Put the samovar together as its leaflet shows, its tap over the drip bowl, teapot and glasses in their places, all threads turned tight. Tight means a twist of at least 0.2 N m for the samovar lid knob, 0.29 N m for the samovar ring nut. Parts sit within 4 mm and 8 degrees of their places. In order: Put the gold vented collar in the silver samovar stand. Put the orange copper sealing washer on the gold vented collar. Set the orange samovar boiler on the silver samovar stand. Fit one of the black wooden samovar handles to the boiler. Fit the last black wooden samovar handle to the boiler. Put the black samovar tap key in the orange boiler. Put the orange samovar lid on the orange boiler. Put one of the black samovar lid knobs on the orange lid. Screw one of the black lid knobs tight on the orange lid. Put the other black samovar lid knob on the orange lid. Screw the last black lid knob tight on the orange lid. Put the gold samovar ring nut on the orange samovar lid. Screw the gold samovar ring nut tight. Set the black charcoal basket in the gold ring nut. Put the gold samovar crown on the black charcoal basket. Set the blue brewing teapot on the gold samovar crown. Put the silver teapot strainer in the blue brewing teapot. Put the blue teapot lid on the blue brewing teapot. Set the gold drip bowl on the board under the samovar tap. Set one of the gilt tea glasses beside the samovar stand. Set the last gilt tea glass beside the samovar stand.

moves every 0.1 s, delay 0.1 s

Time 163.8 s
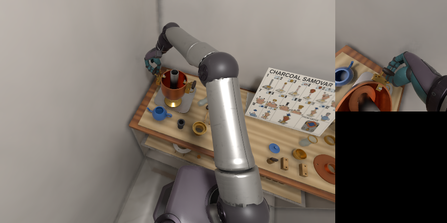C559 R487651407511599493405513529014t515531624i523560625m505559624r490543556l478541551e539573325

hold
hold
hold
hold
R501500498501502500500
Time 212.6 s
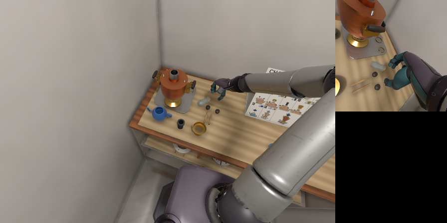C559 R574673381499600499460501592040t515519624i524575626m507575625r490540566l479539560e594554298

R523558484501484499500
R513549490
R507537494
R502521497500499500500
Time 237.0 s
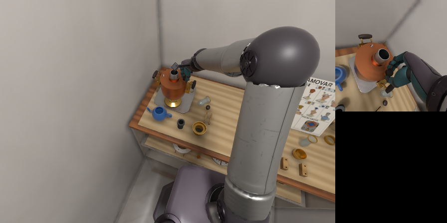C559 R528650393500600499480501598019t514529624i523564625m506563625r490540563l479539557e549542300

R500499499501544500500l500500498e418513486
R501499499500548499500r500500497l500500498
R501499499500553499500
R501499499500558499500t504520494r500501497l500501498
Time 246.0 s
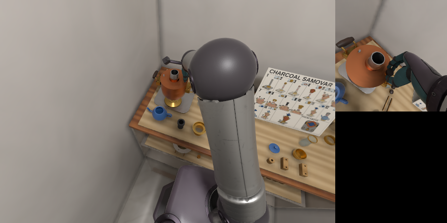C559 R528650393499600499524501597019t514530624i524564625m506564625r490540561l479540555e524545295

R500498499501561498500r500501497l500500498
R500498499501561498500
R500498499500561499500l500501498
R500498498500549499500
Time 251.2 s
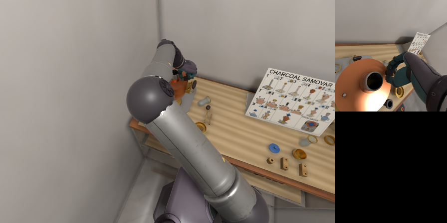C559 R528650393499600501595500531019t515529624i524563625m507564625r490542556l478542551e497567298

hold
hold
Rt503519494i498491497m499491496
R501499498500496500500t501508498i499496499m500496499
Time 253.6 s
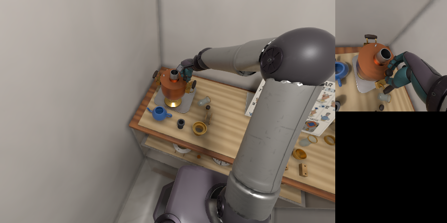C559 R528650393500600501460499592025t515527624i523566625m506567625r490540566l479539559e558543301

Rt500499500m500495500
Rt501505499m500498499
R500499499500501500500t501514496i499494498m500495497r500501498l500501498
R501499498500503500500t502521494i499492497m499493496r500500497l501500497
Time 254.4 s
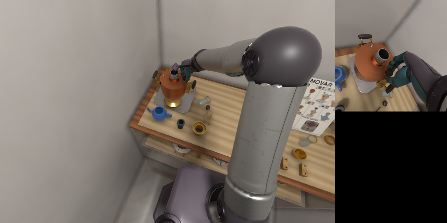C559 R528650393500600500480500598019t514529624i524564625m506564625r490540562l479539556e550542300

R500499499500544499500t503520494i499490497m500491497r500500497l500500498e417514486
R501500499500548499500t503521493i498489497m500490496l500500498
R501499499500554499500r500500497l500501498
R500499499501558499500r500501498l500501498
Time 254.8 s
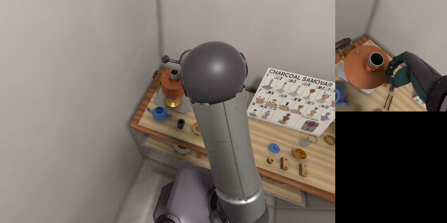C559 R528650393499600499531501595019t514529624i524563625m506563625r491540559l479539553e524545295

R500498499501560498500
R500499499501561498500
R500499499500561499500t504521493r499501499l500501499
R500499498500549499500
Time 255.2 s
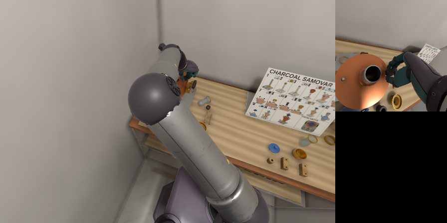C559 R528650393499600500584500554019t514529624i524563625m506563625r491541558l479540552e501560294

R500499498500530500500
Rr500501499
R501499498499504500500
hold
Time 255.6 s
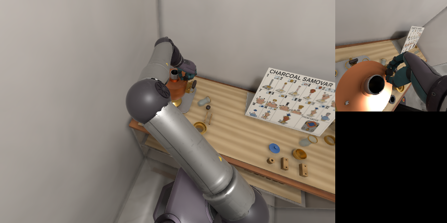C559 R528650393500600501598500522019t514529624i524564625m506563625r490542557l478541551e496570299

hold
hold
Rt502515496i499492498m500494498
R501499499500496500500t501504499i500498499m500498499
R501498499500480500500t500499500i500501500m500501500
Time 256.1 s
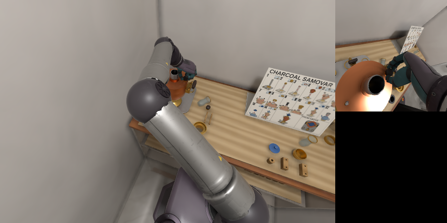C559 R528650393500600500598500521019t515529624i524564626m506563625r490542556l478541551e496571300

R501499499500462500500t500497500i500504500m500503500
R501499498500448500500t500497500i500504500m500504500
R501499498501442500500
R501500498501440500500t500498500
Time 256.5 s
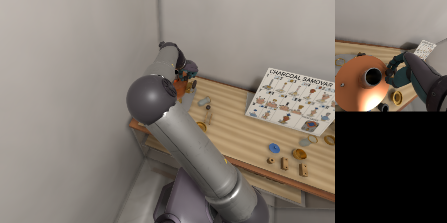C559 R528650393500600499580501560026t515526624i524568626m506567625r490542556l478541551e499563295

R501500498501440501500t500499500m500501500r500498503l501498502
R500499498501444501500m500501500r500498506l500498505
R500497499501449501500r500500505l500498505e585469512
R500496499501453500500r500500503
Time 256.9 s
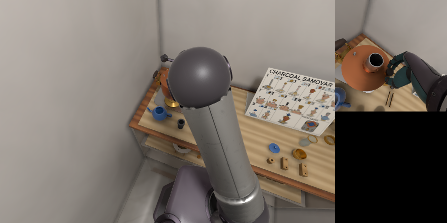C559 R528651393500600499525501597029t515525624i524568625m506568625r490540560l479539554e519547294

R500497499501455500500r500500502e585490514
R501497499501456501500r500500502l501500502e584499515
R501496500502464502500r500500502
R501496500502477502500r500500502
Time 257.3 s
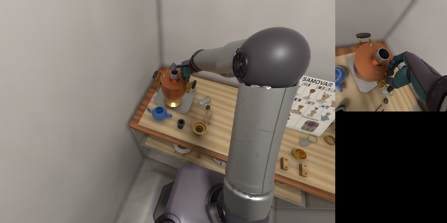C559 R528650393501600499474501596029t515524624i524568625m506569625r490541563l479539557e546542299

Rr500500502l500500502
R500498499500497501500r500500502
hold
hold
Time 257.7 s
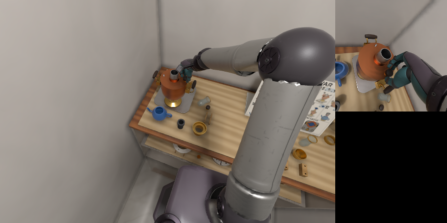C559 R528650393500600501460500592029t515524624i524568625m506569625r490541566l479539559e557543301

Rt500505500i500494500m500496500
R501499498500501500500
Rt500505500m500496500
R500499498500501500500t500499500i499499500m500495500
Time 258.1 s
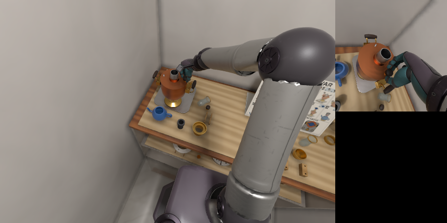C559 R528650393500600500461500592023t515527625i524565626m506565625r490541566l479539559e557543301

Rt501504499i499497499m500499500
R501499499500503500500t501512497i499493498m500496498r500500498l500500498
R501500498500515500500t502517495i499491497m500494497r500500497l501500497
R501500498500528500500e446496491
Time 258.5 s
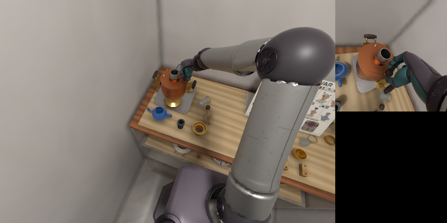C559 R528650393500600500463500593020t515528624i524564626m506564625r490541565l479539559e556543301

R500500498500538500500t502515496i498491498r500500497l501501497e426499487
R500499499500542500500t502516495i498490497m499493497r500500497e418506486
R500499499500544500500t503518495i498489497m499491497l500500498e416514486
R501499499500548499500t504520493i498488496m499490496r500500497l500500498
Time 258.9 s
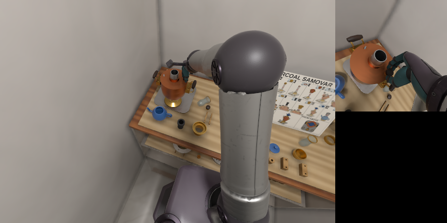C559 R528650393499600499504501600019t514530624i524563626m506564625r490541561l479540555e537542297

R501499499501553499500l500500498e413537488
R501499499501558498500m500491497r500501497l500501498
R500498499501560498500l500501498
R500498499500561498500
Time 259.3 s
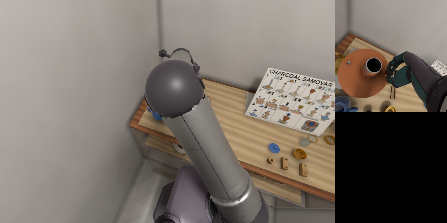C559 R528650393498600500561501579018t515529624i525563625m505563625r490541558l479540553e509552293

R500498499500561499500m500492497r499501498l500501499
R501499498500549499500
R501499498500530499500
hold
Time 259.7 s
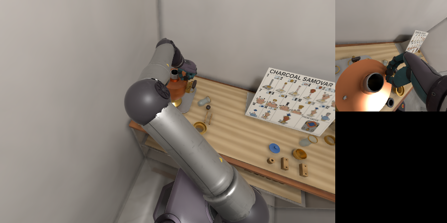C559 R528650393500600501596500527018t515529624i525563625m506563625r490542556l478541551e496568297

hold
Rt502514497i498491498m500495498r500501499l500501499
hold
Rt501510497i498494498m500496498
Rt501503499i500498499m500499499r500499500l500499501
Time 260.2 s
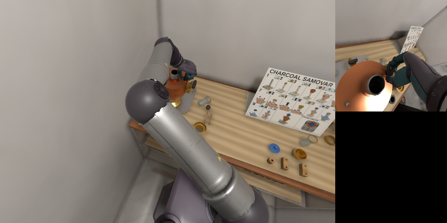C559 R528650393500600501598500521019t514529624i525563626m506563625r490543556l478542551e496571299

R501498498500495501500t500499499i500501499m500501500r500499501l500499501
R501498499500479501500t500497500i500503500m500503500
R501498499500460500500t500497500i500504500m500504500
R501499498500447500500
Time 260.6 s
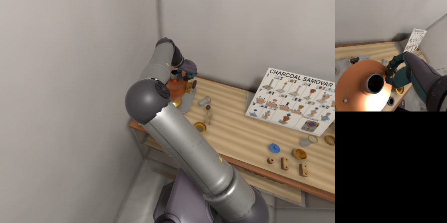C559 R528650393499600500594501533024t515526624i525565625m506565625r490542557l478541551e496569298

R500499498500441500500
R500500498500440500500i500502500r500500502l501500501
R500500498501440500500i499501500l501499504
R500499498501444500500m500501500r500499506l501499503
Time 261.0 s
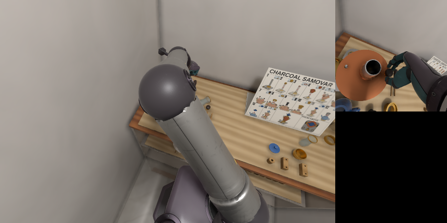C559 R528650393500600499554501584028t515525624i525568625m506568625r490542558l478541552e506554293

R499498498502449501500r500499504l501498505e585469512
R499497499502453501500
R500497499502455501500m501500500r500500502l500499504e586490515
R501496500501456501500r500500502l500500502
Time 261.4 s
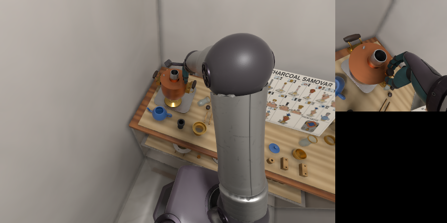C559 R528651393500600499497501600029t514525624i524569625m506569625r490541562l479539557e533543297

R501495500502465501500r500500502l500500502
R500495500501479501500r500500502e541505507
R500496499501491501500r500500502e517503503
R499498499e504502502
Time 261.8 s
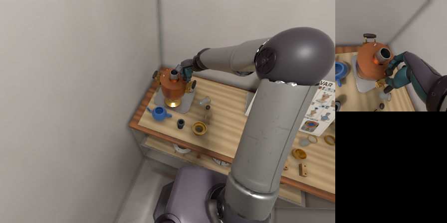C559 R528650393501600500462500592029t514525624i524569625m507569625r490540565l478539559e555543301

Re502501501
hold
Rt501504500i500495500m500496500
hold
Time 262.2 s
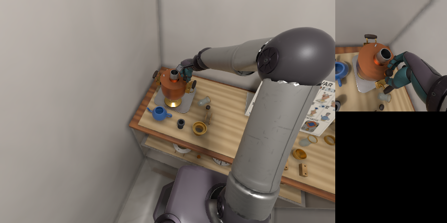C559 R528650393500600500461500592029t514525624i524569625m507569625r490540566l478539560e557543301

Rt500504500i500494500m500496500
Rt500499500i500494500m500496500
R501499499500501500500i500499500m500496500
Rt501506499i499497499m500498500
R501500498500504500500t502516496i498494497m499496498r500500497l501501498
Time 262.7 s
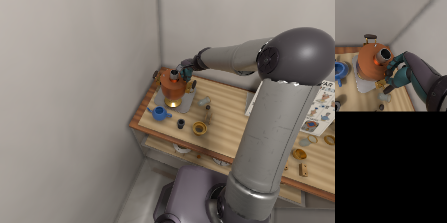C559 R528650393500600500461500592023t515526624i524563626m507564625r490540566l478539560e557543301

R501500497500516500500t502523493i498490496m499493496
R500500498500529500500t502518495i499491497r500500497l501500497e445496491
R500500498500538500500t502518495i499489497m500492497r500500497l500500498e426499487
R500499499500543500500t502519494i498488497m500491497l500500498e419506486
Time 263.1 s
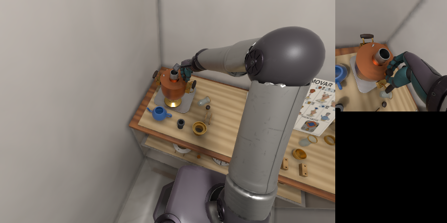C559 R528650393500600500475500597019t515529624i524563625m506564625r490541563l479540557e548542300

R501499499500545500500t503520494r500500497l500500498e417514486
R501500499500549499500r500500497l501501498
R501499499501554499500m499490496l501501498
R501499499501558498500r500501497l500501498
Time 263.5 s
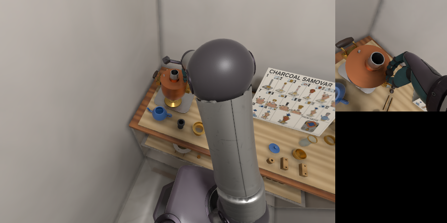C559 R528650393498600499526501597019t514529624i524563626m506564625r490540560l479540555e523545295

R500499499501560498500
R500499499500561499500l500500498
R500499498500560499500
R500499498500547499500r499501499l500501498
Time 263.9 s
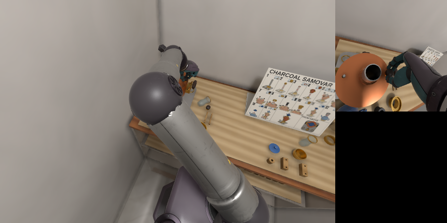C559 R528650394499600500581501559019t514529624i524562626m506563625r490541557l479541553e500561294

R500499498499528499500
hold
Rt504520493r500501499
R501499498
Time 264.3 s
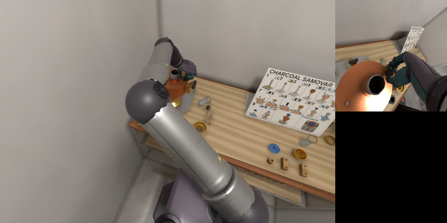C559 R528650393500600500598500521019t514529624i524562626m506563625r490542556l478542551e496571299

hold
Rt502513497i499493498m500494498
Rt500503500i500498500m500499500
R501499498500494500500t500498500i500502500m500502500
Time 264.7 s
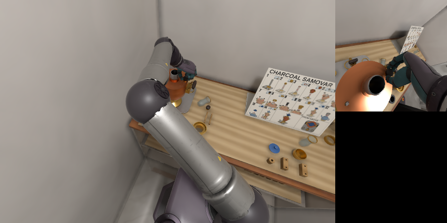C559 R528650393500600500598500521019t514529624i524563626m506564625r490543556l478542551e496571300

R501499499500476500500t500497500i500504500m500504500
R501499499500458500500t500497500m500504500
R501499498500446500500i500503500m500503500
R501499498501441500500m500501500
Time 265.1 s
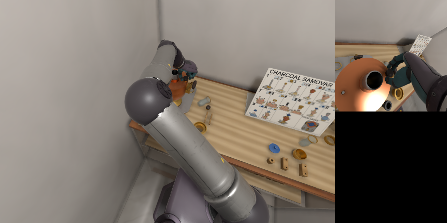C559 R528650393500600499587500549027t514525624i524566626m506568625r490543556l478542551e497566296

R500500498501440501500
R500500498501441501500i500502500r500498503l501498502
R500499498501445500500r500498506l501498505
R500497499502449500500t501500500m501501500r500499505l500499504e587470512
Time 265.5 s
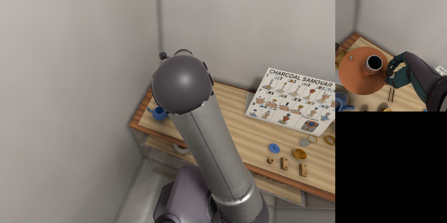C559 R528651393499600498537502593029t514524624i524568626m506568625r490541557l478541552e513550294

R500496499502453500500r500500503l500499506e588481514
R500496500501455501500r500500502e588491514
R500496500501456501500r500500502l501499504e584500515
R501495501502466502500r500500502e565504511
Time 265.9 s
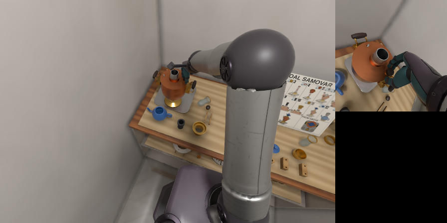C559 R528651393501600499484501599030t515524624i524569626m507569625r490541562l478539558e540542299

R501495500502480502500r500500502e539504506
Rr500500502e518503503
Rr500500502
hold
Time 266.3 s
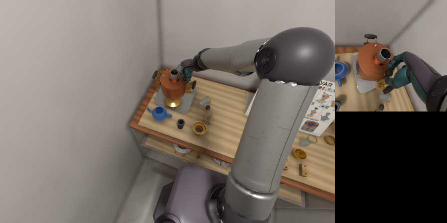C559 R528650393500600501461499592030t515524624i524569626m507569625r490541565l479539559e556543301

hold
Rt500505500i500493499m500495500
hold
R500499499500501500500t500505500i500493500
